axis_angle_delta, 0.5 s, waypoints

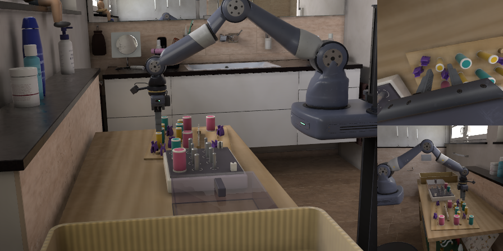R 656 -90 872, 1 0 -100, 0 -100 0, 38. Base. Camera 703 1532 1256, -9 -97 -23, -99 10 -3

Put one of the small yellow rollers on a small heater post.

position: 0.1 0.2 -2.8
base: 0.0 0.0 0.0
